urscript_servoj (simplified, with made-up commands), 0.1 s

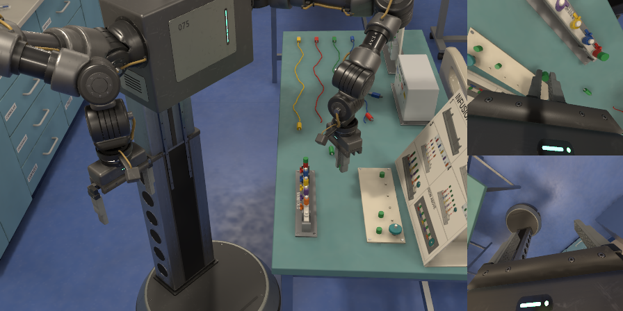R joints -19 123 17 139 -62 16 153, 334 -425 341, 0 0 -100, 0 -100 0, 110. L joints 90 26 -122 113 -61 -12 -117, 437 199 110, 0 0 -100, -93 36 0, 14. Torso joints 891. Camera 1141 -854 1138, -58 53 -62, 71 70 -6
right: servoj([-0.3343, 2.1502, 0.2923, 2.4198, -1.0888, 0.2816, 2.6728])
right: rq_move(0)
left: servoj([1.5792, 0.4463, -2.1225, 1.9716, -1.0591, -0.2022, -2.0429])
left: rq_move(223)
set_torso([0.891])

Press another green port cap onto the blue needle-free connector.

right: servoj([-0.3302, 2.1502, 0.2923, 2.4199, -1.0904, 0.2843, 2.6723])
left: servoj([1.5484, 0.3703, -2.1138, 2.1332, -1.1042, -0.2997, -1.8176])
left: rq_move(255)
